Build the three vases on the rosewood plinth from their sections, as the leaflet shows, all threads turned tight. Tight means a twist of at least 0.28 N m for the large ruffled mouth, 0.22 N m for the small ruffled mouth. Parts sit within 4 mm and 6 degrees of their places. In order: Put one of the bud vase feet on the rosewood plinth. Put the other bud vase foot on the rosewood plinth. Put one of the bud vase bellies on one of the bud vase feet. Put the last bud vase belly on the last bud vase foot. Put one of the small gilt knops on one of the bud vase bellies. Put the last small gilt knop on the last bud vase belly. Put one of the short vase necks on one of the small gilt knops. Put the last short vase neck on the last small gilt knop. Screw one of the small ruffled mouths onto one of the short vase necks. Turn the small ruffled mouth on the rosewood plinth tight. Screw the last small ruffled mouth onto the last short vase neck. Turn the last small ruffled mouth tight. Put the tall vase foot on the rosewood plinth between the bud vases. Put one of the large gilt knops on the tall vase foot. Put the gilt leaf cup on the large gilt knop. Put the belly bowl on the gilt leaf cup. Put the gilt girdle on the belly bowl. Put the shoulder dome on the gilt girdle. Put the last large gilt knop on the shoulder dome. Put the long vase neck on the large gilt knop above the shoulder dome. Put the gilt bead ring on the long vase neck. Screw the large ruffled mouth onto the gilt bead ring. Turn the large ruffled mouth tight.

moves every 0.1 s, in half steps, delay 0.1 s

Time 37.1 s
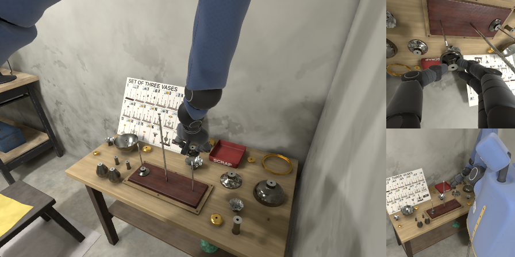C533 R499628417502585553410479537020t500483674i515523677m485529678e520448349

R500496500
R500496498
hold
hold
R498498500
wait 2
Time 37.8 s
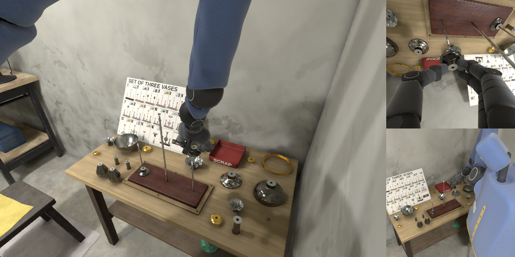C533 R500628417502585553410479537020t500483674i515523677m485529678e520448349

hold
hold
hold
R496498499
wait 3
R496500489
R494504479
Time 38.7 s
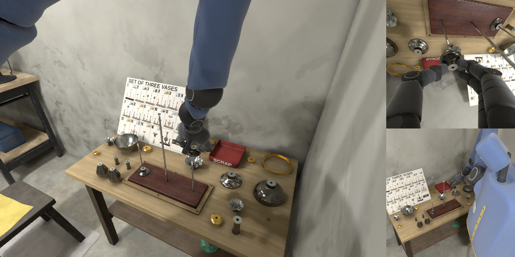C533 R499628417502585553410479537020t500483674i515523677m485529678e520448349

R490506471
R490508471500500498500
R492510479
R496512489
R497510495
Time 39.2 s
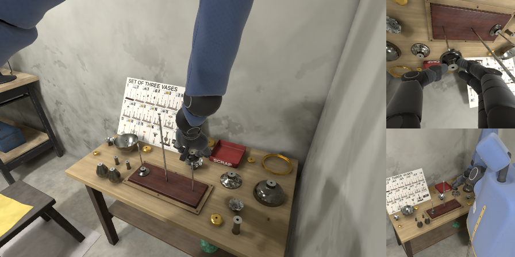C533 R498630412503585553409480537020t500483674i515523677m485529678e522450349

R497508496
R498508498
R500508498
R500506498
R498506498
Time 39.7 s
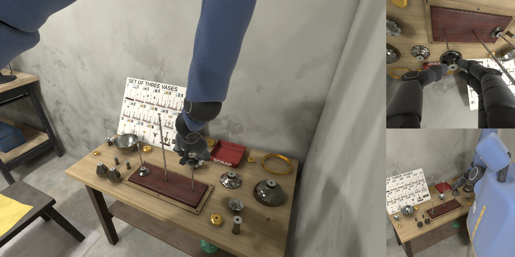C533 R498634411503585553409480537020t500483674i515523677m485529678e523453350

R498504500
hold
hold
hold
R498516498
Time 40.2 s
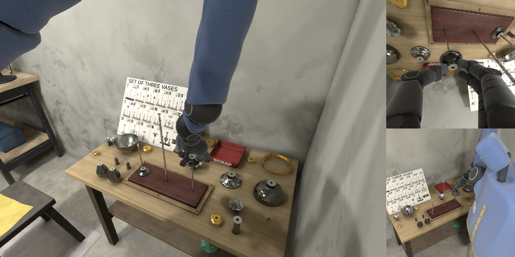C533 R498635411503585553409480537020t500483674i515523677m485529678e523455351

R498538498
R498560498
R498578498
R498592498
R498598498e515606564
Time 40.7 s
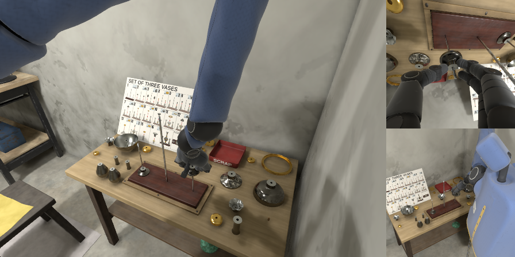C533 R498650411502585553409479537020t500483674i515523677m485529678e527467359

R497596496e509604563
R497586496
R497570496
R498556498e487566558
R500536498e484544550
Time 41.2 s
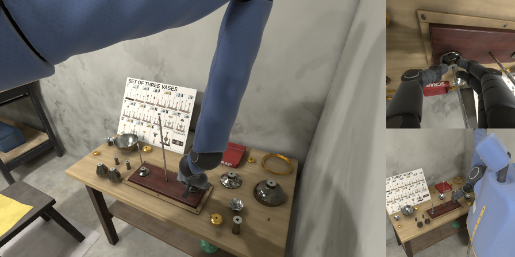C533 R497673411502585553409479537020t500483674i515523677m485529678e529492374

R498522498e486528540
R500510498
hold
hold
hold
R498498498t500503499i500495499
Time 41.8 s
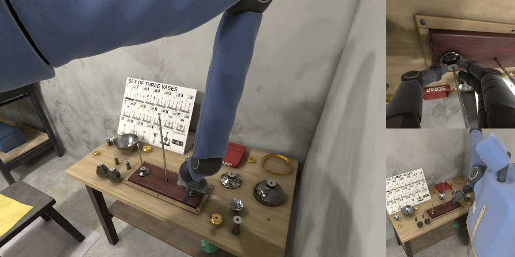C533 R498678411503585553409480537020t500483674i515523677m485529678e526498382

Rt500500501i500499500
Rt500498500i500502500m500502500
Rt500497500i500503500m500503500
Rt500496499i500504499m500505500
Ri500503500m500502500
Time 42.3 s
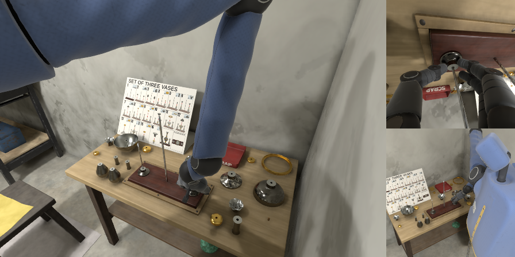C533 R497678411503585553409480537025t500481675i515525677m485531678e526498382

Rt500492501i500503500m500499500
R494494491t500487502i500507501m500503500
R485486477t500479502i500515501m500512500
R471476467498498500500t500483501i500514500m500511500e491492514
R451472469498496500500i500510500e489492517
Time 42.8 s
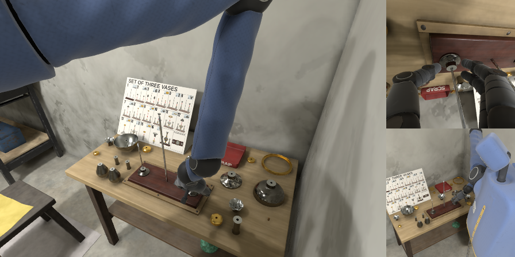C533 R496676408503585553409480537052t500463676i515536678m485539678e526498382

R434470477498494498500t500495500
R414472497496488499500
R400472512493480497500
R393476528493476497500
R393478536491474498500
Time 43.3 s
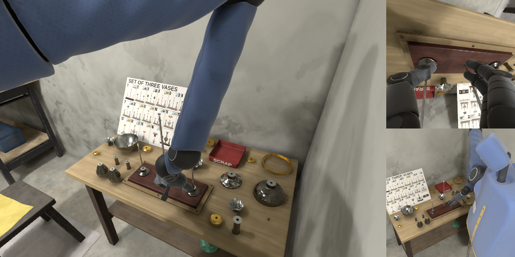C533 R478670406499587550406482529065t500455676i515543678m485543678e525495383

R396480542491474496500
R395480546491474496500
R397482546491474496500e498518509
R397482544491474496500e498528513
R397480544491476496500
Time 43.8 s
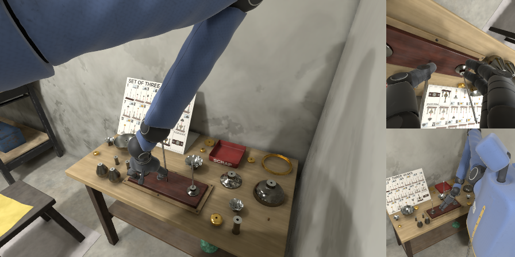C533 R450665416492590542401488507065t500455676i515543678m485543678e524495385

R395480544491476494500
R397482544493474493500
R397482544493474493500
R395482544493474493500
R395482544494476491500
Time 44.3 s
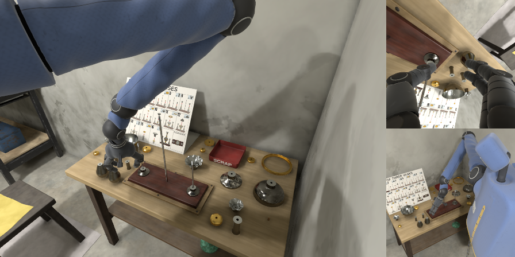C533 R420660430488594533402493482065t500455676i515543678m485543678e520508394

R397484544494476491500
R396484542494478491500
R404490538496482493500
R413500534499486494500
R437518523499492496500
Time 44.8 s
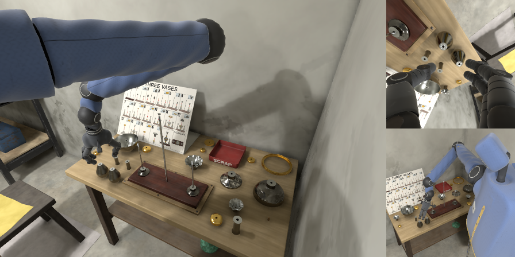C533 R394657441488596526407498464065t500455676i515543678m485543678e507530411

R460530512
R482528504
R494516499
R500506498
R500502498
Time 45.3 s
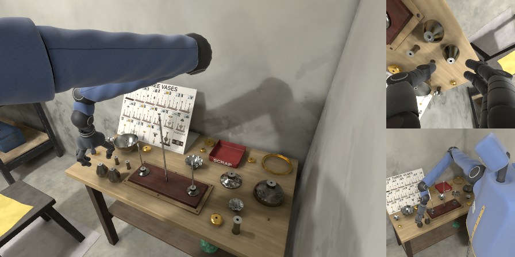C533 R386663444489596525408499461065t500455676i515543678m485543678e498541418

hold
hold
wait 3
R501496494
hold
hold
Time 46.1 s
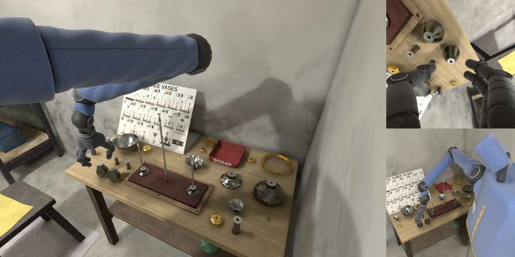C533 R386664444488596525408499462065t500455676i515543678m485543678e498541418

hold
R500514498
R502534498e496504503
R501550496
R500554498
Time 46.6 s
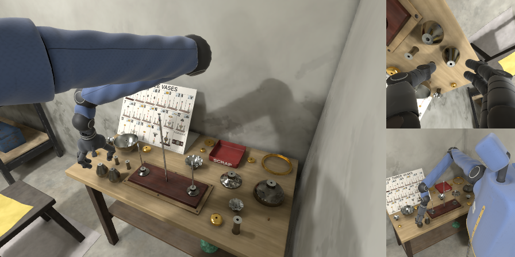C533 R387668444489596525408499462065t500455676i515543678m485543678e497542419

R501558496500498500500
R499552496
R501538496
R500522498
R499510496
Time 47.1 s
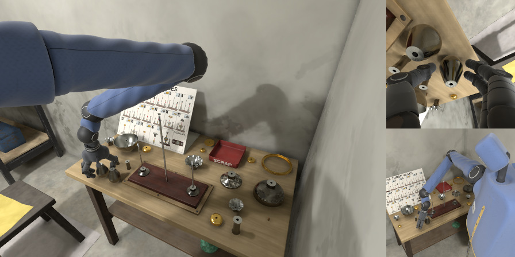C533 R387682444489596525408499461065t500455676i515543678m485543678e495548419

R499504496
hold
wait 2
Rt500505500i500495500m500495500
hold
Rt500505500
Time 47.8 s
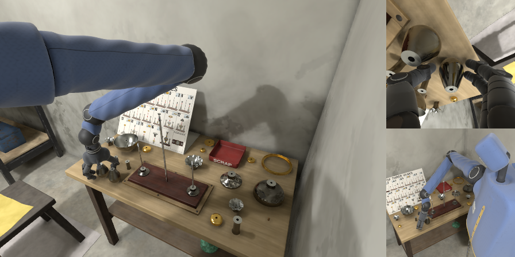C533 R387684444488596525408499461064t500456676i515542678m485542678e495549419

Rt500505500i500495500m500495500
Rt500505500i500495500
Rt500505500i500495500m500496500
Rt500500501i500495500m500501500
Rt500499500i500495500
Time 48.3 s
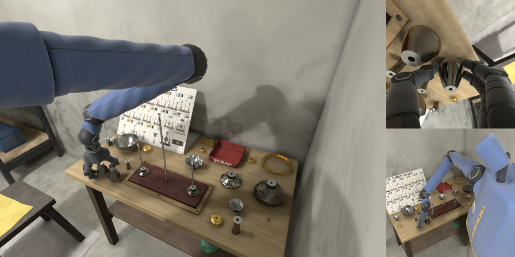C533 R387684444488596525408499461050t500463677i515534678m485537678e495548419

Ri500495500
Rt500503499i500499500m500498500
Rt500508498i500496499m500495499
Rt500513497i500493498m500491499
Rt500513497i500491497m500491498
